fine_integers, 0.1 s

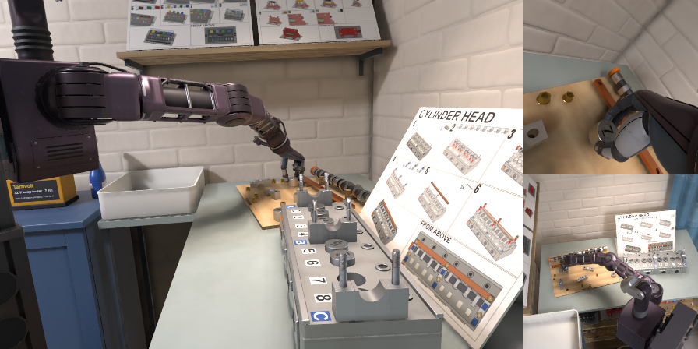R 707 -150 40, 0 0 -100, 97 -26 0, 28, tips 13 18 104, 20 59 105, 5 59 105, -8 34 53, -17 33 48. Base. Camera -203 -811 294, 74 64 -21, 65 -76 -5
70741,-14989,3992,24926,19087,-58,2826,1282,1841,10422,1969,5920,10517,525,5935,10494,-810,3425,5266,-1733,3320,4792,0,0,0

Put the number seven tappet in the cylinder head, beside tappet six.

70605,-15030,7077,24928,19083,-55,1330,1382,3404,10034,1903,5110,10344,525,5136,10259,-812,3428,5101,-1742,3318,4623,3,3,0
